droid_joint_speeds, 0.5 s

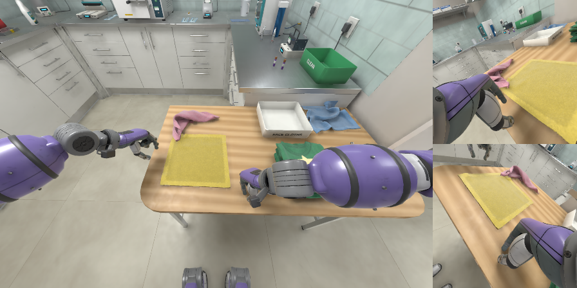R joints 94 54 -106 136 35 -65 74, 327 -104 822, -25 -2 -97, 90 37 -24, 3, tips 15 34 125, 16 61 126, 6 44 75, -10 40 67. L joints 54 70 -47 109 73 -38 10, 481 246 858, -1 -22 -98, -91 41 -9, 19, tips 15 -23 124, 15 -71 125, 6 -44 74, -10 -40 66. Torso joints 434. Base. Head 0 52. Camera 160 0 1310, 62 0 -78, 0 -100 0

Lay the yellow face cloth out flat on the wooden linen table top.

[0.05, -0.02, 0.04, 0.00, 0.09, -0.03, -0.02, 0.94, 0.000, -0.002, 0.000, -0.002, 0.003, -0.001, 0.000, 0.000, 0.000, 0.000, 0.000, 0.000, -0.13, 0.07, 0.01, 0.41, -0.82, -0.19, 0.99, 0.75, -0.001, 0.007, 0.000, 0.000, -0.006, 0.000, 0.000, 0.000, 0.000, 0.000, 0.000, 0.000, 0.000, 0.000, 0.000, 0.000, 0.00, 0.00]
